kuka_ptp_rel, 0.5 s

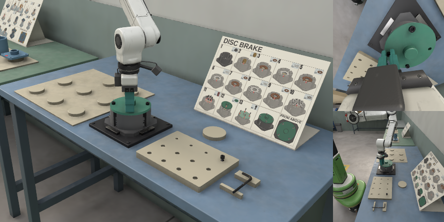R joints -11 97 130 115 -79 -51 116, 608 -194 98, 0 0 -100, 65 76 0, 12. Torso joints 566. Base. Camera -156 -1061 641, 66 61 -43, 69 -73 3

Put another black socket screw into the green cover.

PTP_REL {A1 0.01, A2 0.08, A3 -0.08, A4 0.13, A5 0.06, A6 -0.09, A7 2.47}
GRIP(26.8)
